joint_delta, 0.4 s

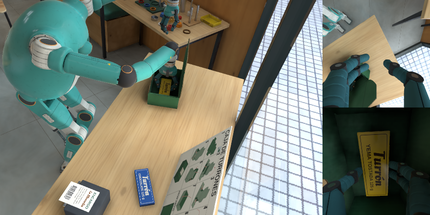R joints 103 29 -66 69 79 -92 62, 575 -5 38, 0 0 -100, 100 -2 0, 54, tips 0 -37 146, 12 34 147, -12 33 147. L joints 111 71 -63 87 99 -104 -93, 552 269 224, 0 0 -100, 73 69 0, 30, tips 0 24 145, 12 -23 147, -12 -23 146. Torso joints 397. Base. Camera 559 -1100 959, 0 71 -70, 99 9 10

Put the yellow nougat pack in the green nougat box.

R536542538556535436524526t500486500i500516500m500517500 L500500500500500500501501t500500501i500500500m500500500 B500500500
